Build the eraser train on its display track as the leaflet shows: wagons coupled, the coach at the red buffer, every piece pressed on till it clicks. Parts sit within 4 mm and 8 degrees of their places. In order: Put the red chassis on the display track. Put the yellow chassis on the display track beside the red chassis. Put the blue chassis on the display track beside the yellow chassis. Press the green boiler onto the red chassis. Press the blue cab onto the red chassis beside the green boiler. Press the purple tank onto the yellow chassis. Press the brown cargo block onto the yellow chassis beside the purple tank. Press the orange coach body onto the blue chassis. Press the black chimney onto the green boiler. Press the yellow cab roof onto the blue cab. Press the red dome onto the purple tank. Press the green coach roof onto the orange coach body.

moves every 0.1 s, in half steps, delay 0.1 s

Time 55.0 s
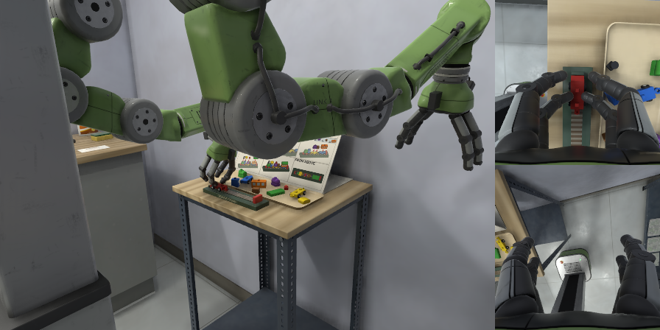C516 R601547424503599516556512418126t518426647i518574647m482574647r482426647e538515376 L472587507473593526570500572030t518523647i518477647m482486644r482514644e438526432

Lm500495499r500505499
Lm500493498r500507498
hold
Lm500489501r500511501
Lm500493503r500507503
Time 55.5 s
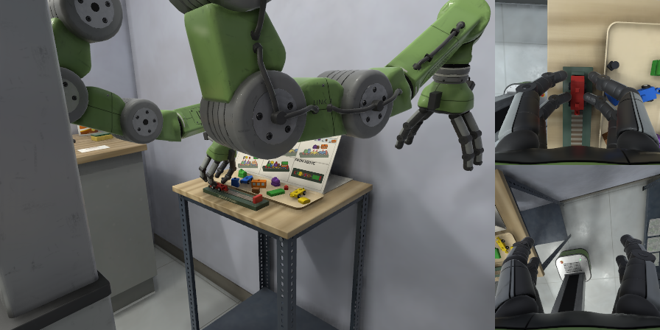C516 R601547424503599516556512418126t518426647i518574647m482574647r482426647e538515376 L472587507473593526570500572030t518523647i518477647m482480642r482520642e438526432

Lm500496503r500503503
Lm500499503r500500503
Lm500501502
Lm500501501
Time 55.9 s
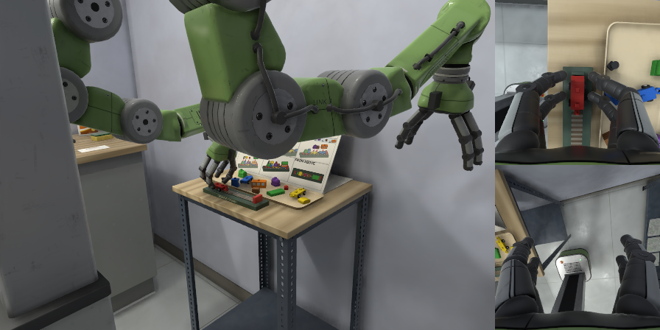C516 R601547424503599516556512418126t518426647i518574647m482574647r482426647e538515376 L472587507473593526570500572030t518523647i518477647m482475647r482525647e438526432

hold
hold
L504488497500496500500t500502500i500498500
L511476494500490498500
L535476489499476492500
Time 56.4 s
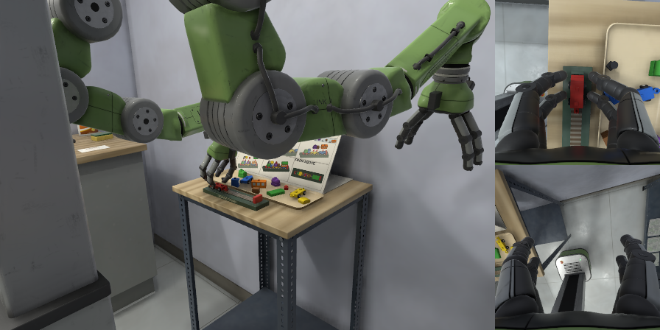C516 R601547424503599516556512418126t518426647i518574647m482574647r482426647e538515376 L473584506473593525567500574033t518525647i518476647m482475647r482525647e439525433

L556484481498458486500
L575492476500442484500
L589496474498432484500
L595498471498428484500
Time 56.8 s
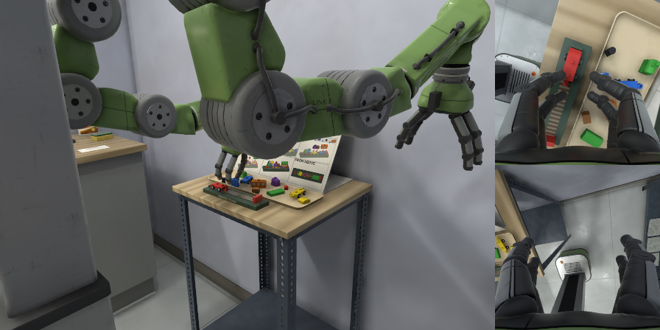C516 R601547424504599516556511418126t518426647i518574647m482574647r482426647e538515376 L489583501474596514533495594034t518525647i518475647m482475647r482525647e448524440

L595498471498426486500
L592498469496426488500
L593496471495426491500
L593498471495426495500
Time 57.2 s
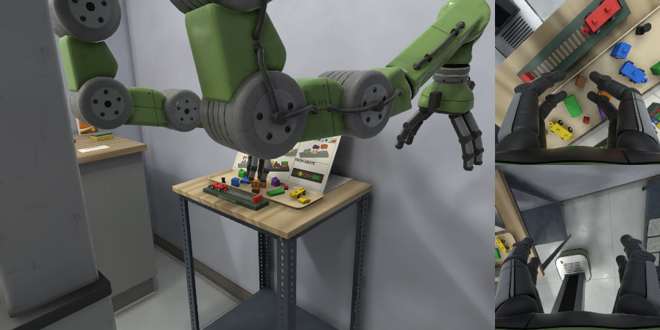C516 R601547424504599516556511418126t518426647i518574647m482574647r482426647e538515376 L510582495478598499478496598034t518525647i518475647m482475647r482525647e463522448

L591498472495428497500
L585498473494432499500
L575498476494440499500
L558502483496452501500
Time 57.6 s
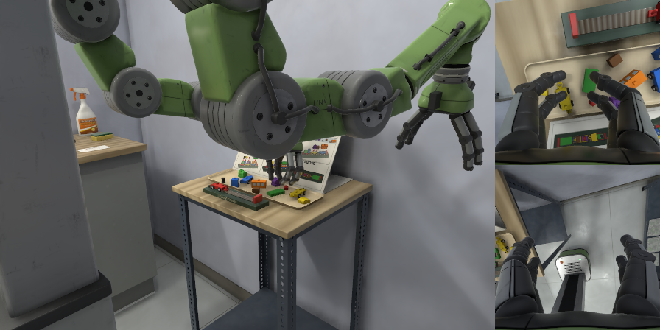C516 R601547424504599516556511418126t518426647i518574647m482574647r482426647e538515376 L529582489481597484434499575034t518525647i518475647m482475647r482525647e477518454

L541504488498466500500
L519506493498482498500
L504508497
hold
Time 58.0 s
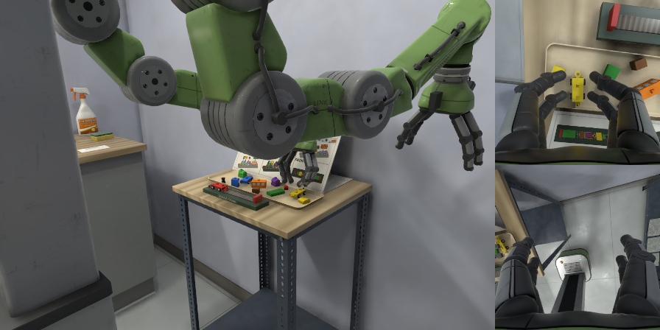C516 R601547424503599516556512418126t518426647i518574647m482574647r482426647e538515376 L535584487483596480423500564034t518525647i518475647m482475647r482525647e481516456

L496502501
hold
hold
hold
L496498499
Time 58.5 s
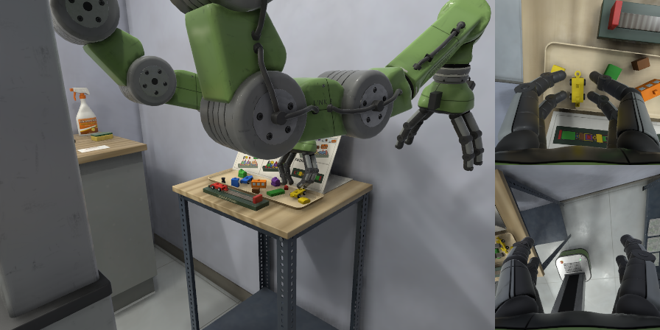C516 R601547424503599516556512418126t518426647i518574647m482574647r482426647e538515376 L535585487484597480423500564034t518525647i518475647m482475647r482525647e481517456

hold
L496504499
L498514500502498500500
L498520500
L498520498500498500500
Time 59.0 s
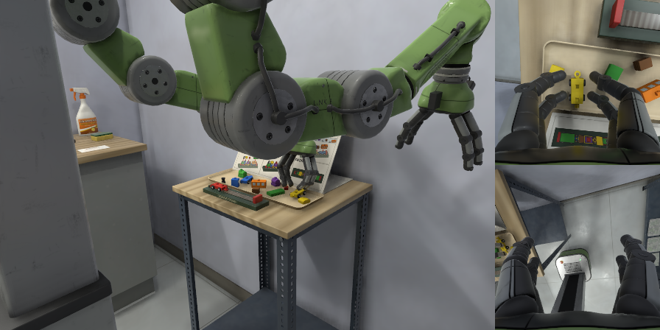C516 R601547424503599516556512418126t518426647i518574647m482574647r482426647e538515376 L535587487484597481422500563034t518525647i518475647m482475647r482525647e481518456

L496518499
L496512499
hold
hold
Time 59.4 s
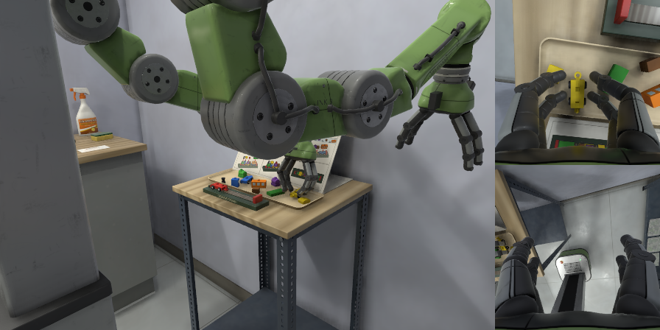C516 R601547424503599516556512418126t518426647i518574647m482574647r482426647e538515376 L535590487484597480422500563034t518525647i518475647m482475647r482525647e481518456

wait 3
L496498501
hold
L496498499
hold
hold
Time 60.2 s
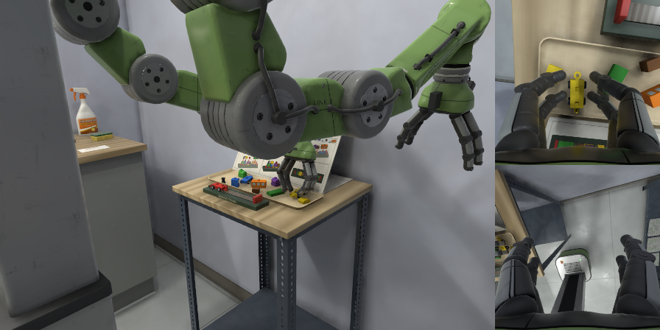C516 R601547424503599516556512418126t518426647i518574647m482574647r482426647e538515376 L534590488484597480422500563034t518525647i518475647m482475647r482525647e481519456

L496498499m500509500r500492500
Lm500516495r500484495
Lm500516495r500484495
Lm500516494r500484494
Lm500516493r500484493
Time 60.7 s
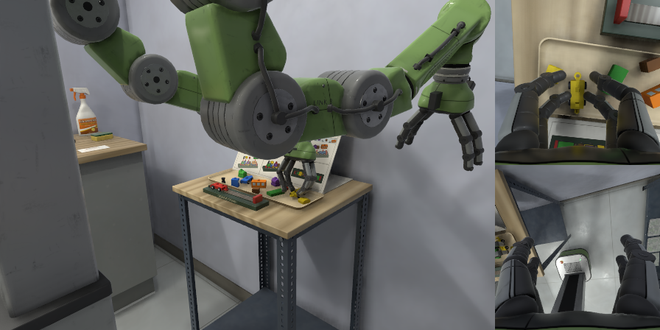C516 R601547424503599516556512418126t518426647i518574647m482574647r482426647e538515376 L534590488484597480422500563034t518525647i518475647m482483645r482517645e481519456

hold
hold
Lm500515494r500485494
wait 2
L496484499
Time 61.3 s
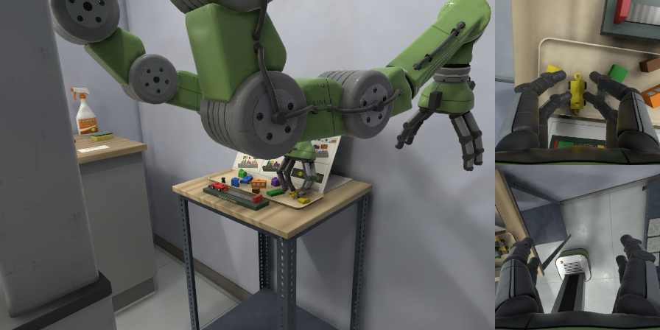C516 R601547424503599516556512418126t518426647i518574647m482574647r482426647e538515376 L534590488484597480422500563034t518525647i518475647m482484645r482517645e481519456

L492470499500506500500
L474460502500522500500
L454460503500540500500
L434470506500558500500
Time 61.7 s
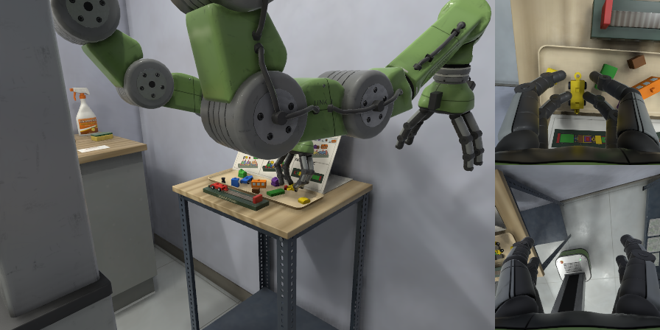C516 R601547424503599516556512418126t518426647i518574647m482574647r482426647e538515376 L530583488482597483433500574034t518525647i518475647m482484645r482517645e477519454

L422482508500570502500
L416492509501576504500
Re503502504 L418498509499578504500e446498468
L416502509499578504500
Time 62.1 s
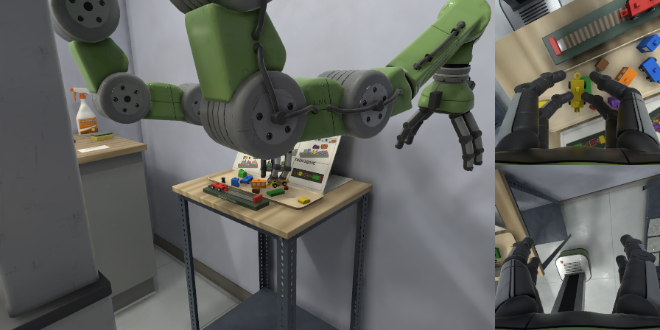C516 R601547424503599516556512418126t518426647i518574647m482574647r482426647e538515376 L513581491476597496480499598034t518525647i518475647m482486644r482514644e466520448

R498498498500500500500 L416500509500578502500
L416502509500578502500
L418498509500576502500
L422500508500570502500
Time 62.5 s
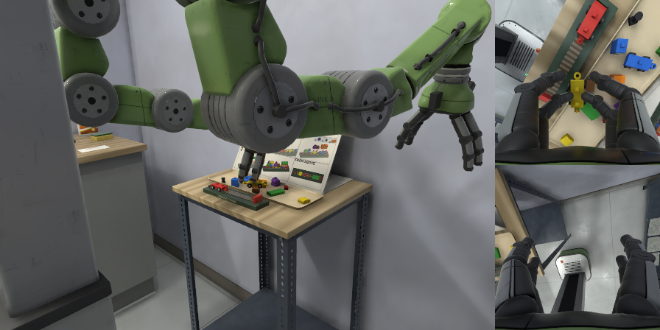C516 R601547424503599516556512418126t518426647i518574647m482574647r482426647e539515376 L496581493477597510536499593034t518525647i518475647m482486644r482514644e450523438

R498498500 L430500507500562502500
L446502506500548502500
L462506504500534502500
L480510501500518502500
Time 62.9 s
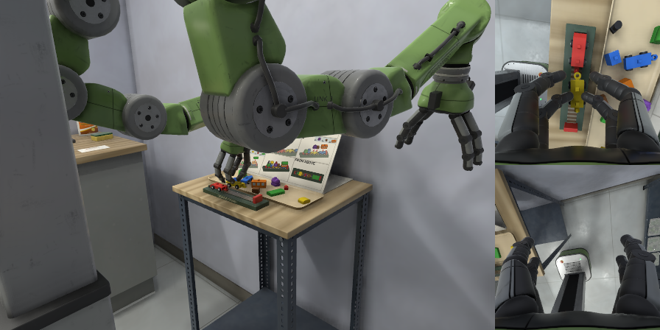C516 R601547424503599516556512418126t518426647i518574647m482574647r482426647e539515376 L484581495482597518568499574034t518525647i518475647m482486644r482514644e439524431

L492512501
L498512500
L500508498
L498504498
